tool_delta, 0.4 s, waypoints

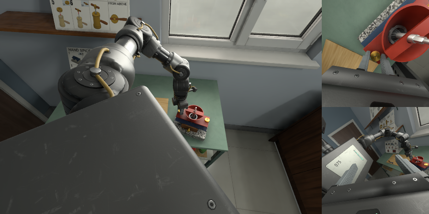R 321 227 -3, -79 7 61, 59 36 72, 110. L 116 698 483, 10 99 -4, 23 -6 -97, 30. Head 60 54. Camera 829, 0 81 59, 100 0 0

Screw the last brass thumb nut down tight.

R500500500500500500500 L501500500500501557491
